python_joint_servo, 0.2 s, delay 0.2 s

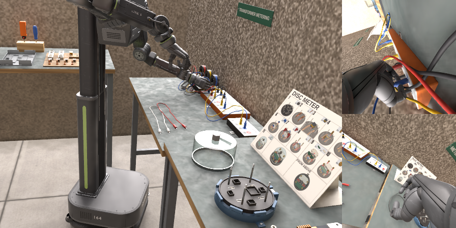R joints 21 112 -32 135 74 -37 39, 396 -342 352, 0 0 -100, 98 17 0, 12, tips 14 22 91, 14 57 92, 5 37 62, -8 34 55, -18 33 50. L joints -5 26 -4 77 -53 13 6, 532 349 57, 82 41 -41, -48 87 -10, 2, tips 15 -28 91, 15 -48 93, 6 -37 55, -8 -36 48, -18 -34 44. Torso joints 865. Base. Camera 539 -1632 731, -11 91 -40, 98 16 8
right.servo_j([0.369, 1.954, -0.556, 2.365, 1.293, -0.645, 0.687])
right.gripper.move(0.012)
right.move_thumb(0.014, 0.022, 0.091)
right.move_index(0.014, 0.057, 0.092)
right.move_middle(0.005, 0.037, 0.062)
right.move_ring(-0.008, 0.034, 0.055)
right.move_little(-0.018, 0.033, 0.050)
left.servo_j([-0.083, 0.455, -0.076, 1.347, -0.928, 0.235, 0.102])
left.gripper.move(0.002)
left.move_thumb(0.015, -0.028, 0.091)
left.move_index(0.015, -0.048, 0.093)
left.move_middle(0.006, -0.037, 0.055)
left.move_ring(-0.008, -0.036, 0.048)
left.move_little(-0.018, -0.034, 0.044)
torso.move(0.865)
base.move(0.000, 0.000, 0.000)

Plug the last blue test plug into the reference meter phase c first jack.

right.servo_j([0.367, 1.951, -0.554, 2.364, 1.293, -0.646, 0.687])
right.move_thumb(0.014, 0.021, 0.091)
right.move_index(0.015, 0.057, 0.092)
right.move_ring(-0.008, 0.033, 0.055)
left.servo_j([-0.082, 0.461, -0.081, 1.349, -0.926, 0.231, 0.108])
left.gripper.move(0.009)
left.move_thumb(0.014, -0.024, 0.090)
left.move_index(0.014, -0.055, 0.092)
left.move_middle(0.006, -0.037, 0.062)
left.move_ring(-0.008, -0.034, 0.053)
left.move_little(-0.018, -0.033, 0.049)
